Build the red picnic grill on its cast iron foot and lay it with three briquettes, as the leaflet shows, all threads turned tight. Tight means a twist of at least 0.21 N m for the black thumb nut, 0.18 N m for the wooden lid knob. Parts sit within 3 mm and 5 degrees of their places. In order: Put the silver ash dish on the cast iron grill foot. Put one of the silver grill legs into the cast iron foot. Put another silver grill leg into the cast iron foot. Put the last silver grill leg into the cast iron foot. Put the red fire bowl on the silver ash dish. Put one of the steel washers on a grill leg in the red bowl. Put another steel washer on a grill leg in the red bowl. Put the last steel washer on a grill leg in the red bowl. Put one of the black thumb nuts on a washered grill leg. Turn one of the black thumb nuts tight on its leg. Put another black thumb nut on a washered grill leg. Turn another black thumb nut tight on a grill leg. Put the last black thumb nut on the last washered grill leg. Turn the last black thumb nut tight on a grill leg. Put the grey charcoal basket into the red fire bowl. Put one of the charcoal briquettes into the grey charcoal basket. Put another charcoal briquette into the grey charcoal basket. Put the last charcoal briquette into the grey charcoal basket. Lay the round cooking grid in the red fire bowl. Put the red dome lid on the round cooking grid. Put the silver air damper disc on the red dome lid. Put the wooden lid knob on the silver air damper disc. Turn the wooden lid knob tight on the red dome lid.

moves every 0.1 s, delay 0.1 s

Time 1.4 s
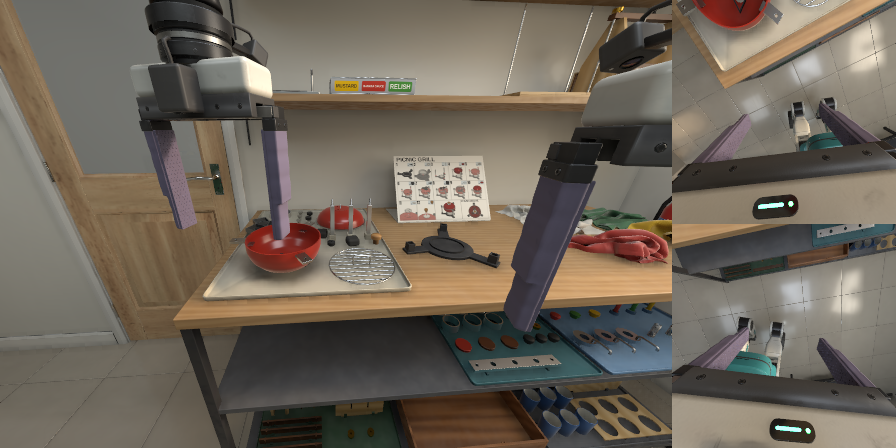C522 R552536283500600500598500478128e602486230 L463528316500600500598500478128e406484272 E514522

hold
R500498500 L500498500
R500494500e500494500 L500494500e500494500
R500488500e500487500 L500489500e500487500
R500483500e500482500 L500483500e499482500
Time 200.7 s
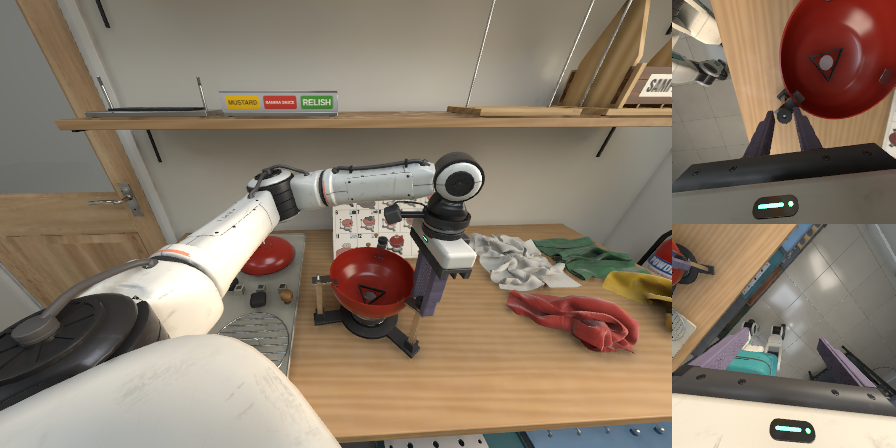C530 R574533241500600500565500424128e583483168 L540593330500600500479500598035e469540347 E550530

L500500500500448500500
L500500500500446500500e499497500
L500500500500446500500
L500500500500447500500
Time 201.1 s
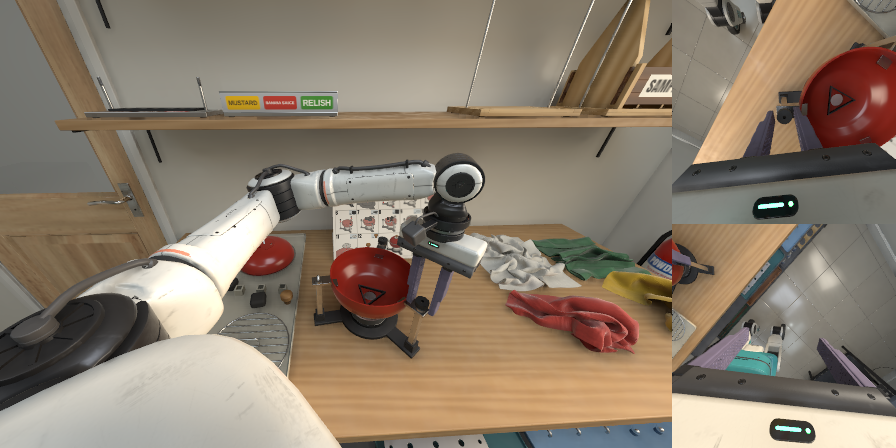C530 R574533241500600500565500424128e583483168 L540593330500600500415500553035e468539347 E550530

L499500500500447501500
L500500500500446501500e499496500
L501500500500446500500
L500500500500446500500
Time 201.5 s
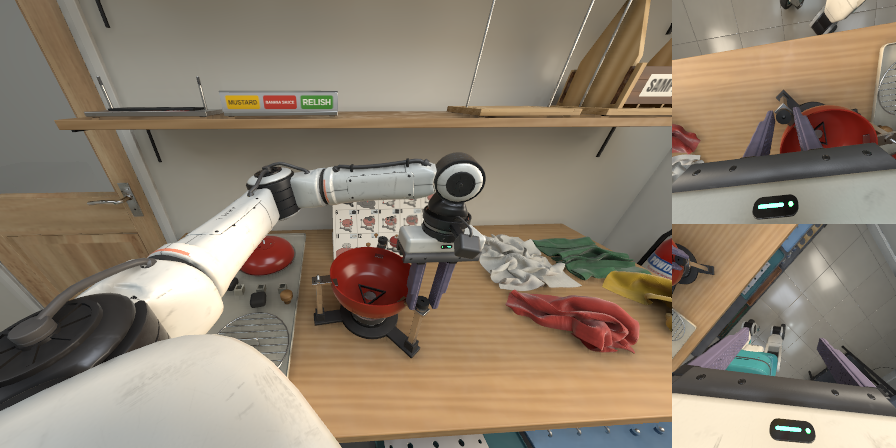C530 R574533241500600500565500424128e583483168 L540592330500600500404500473035e468538347 E550530

L500500500500447500500
L500500500500447500500
L500500500500446500500e499497500
L499500500500446500500
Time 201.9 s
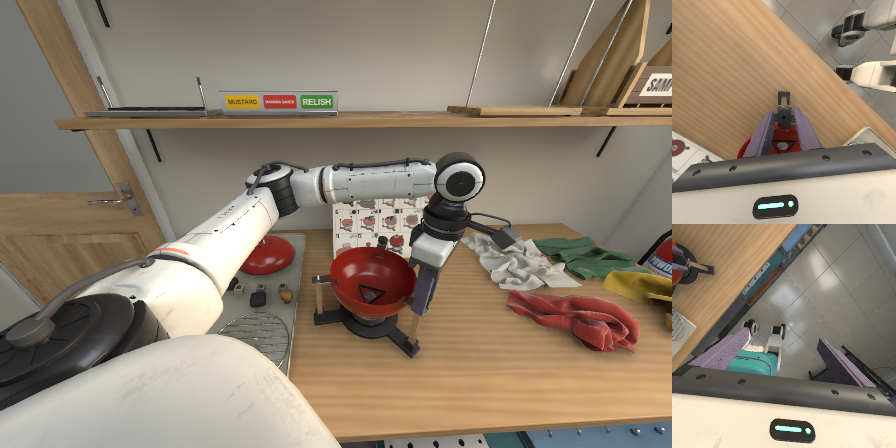C530 R574532241500600500565500424128e583483168 L540592330500600500454500411035e468537347 E550530

L500499500500447500500
L500500500500447500500
L500501500500446500500e499496500
L500500500499446500500
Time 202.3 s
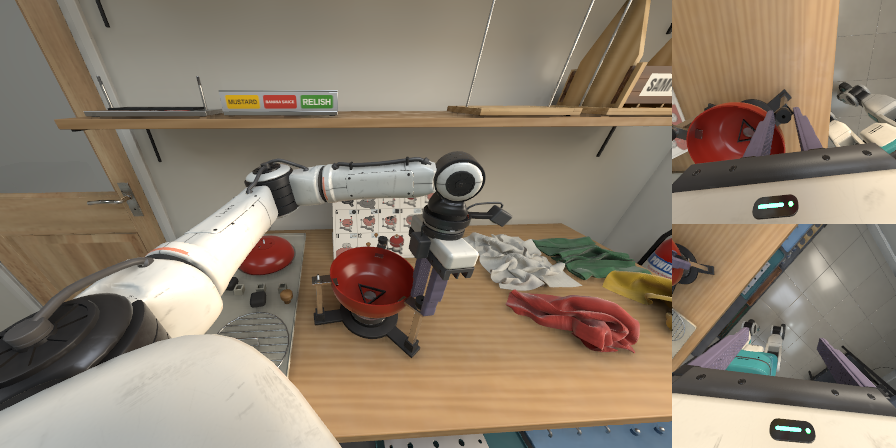C530 R574532241500600500565500424128e583483168 L540592330500600500534500406035e468537347 E550530

L500499500499447500500
L500500500500447500500
L500500500500446500500e499497500
L500500500500446500500
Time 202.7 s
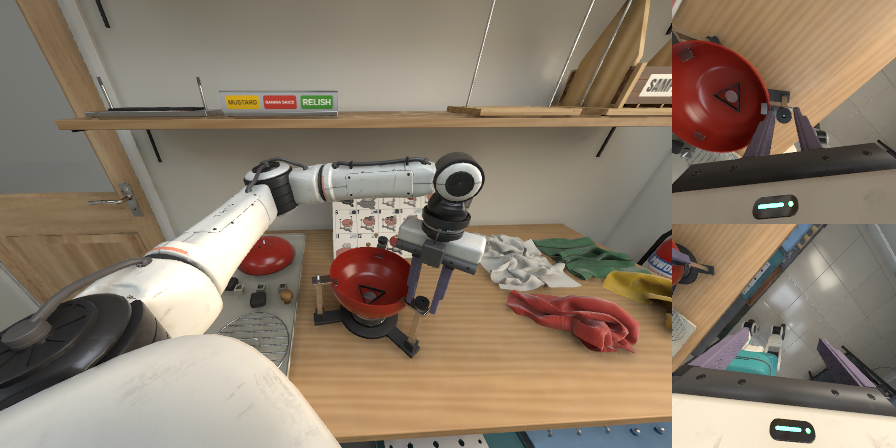C530 R574533241500600500565500424128e583483168 L540593330500600500592500462035e468536347 E550530

L500500500500447500500
L500501500500447500500
L500500500500446500500e499497500
L500500500500448500483
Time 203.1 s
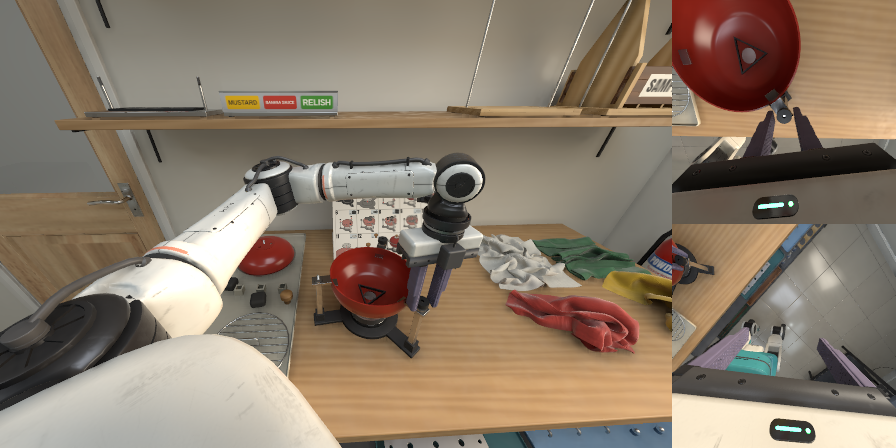C530 R574533241500600500565500424128e583483168 L540593330500600500591500542035e468535347 E550530

L500500500500460500500
L500500500500473500500
L500500500500486500500
hold
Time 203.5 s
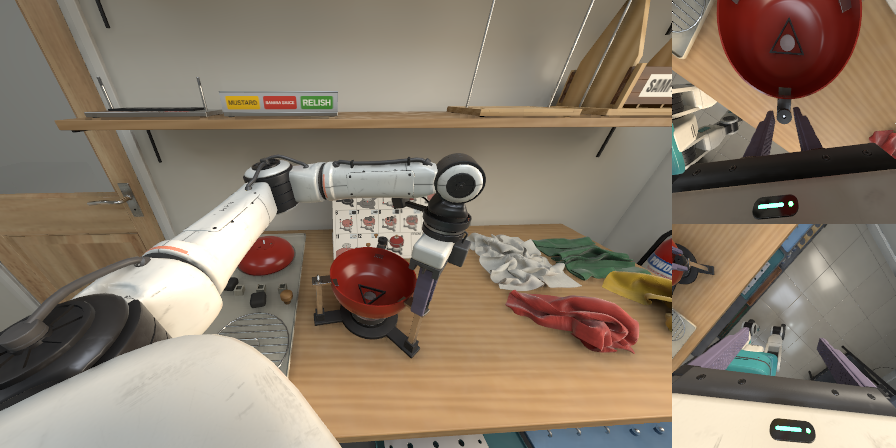C530 R574533241500600500565500424128e583483168 L540593330500600500556500583028e468535346 E550530

hold
hold
hold
L500500500500510500490
L500500500500522500500e499498500
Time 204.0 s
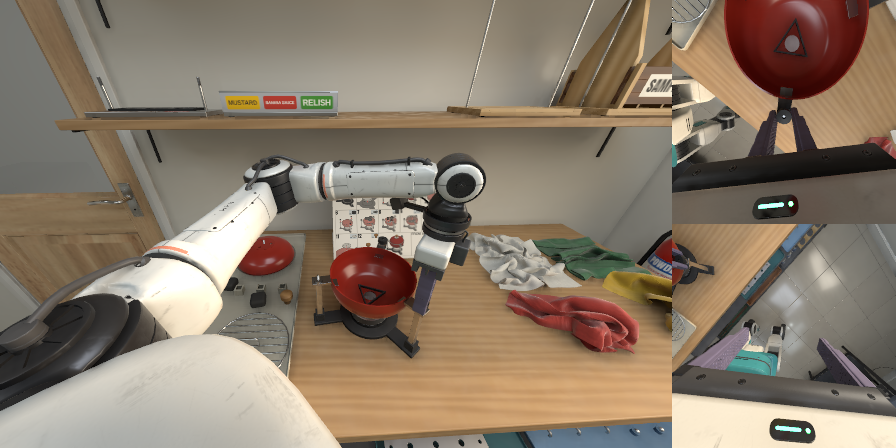C530 R574533241500600500565500424128e583483168 L540593330500600500560500580026e468535347 E550530

L500500499499536500500
L500500499499547500500
L500500500500552500500
L500500500500553500500e500501500
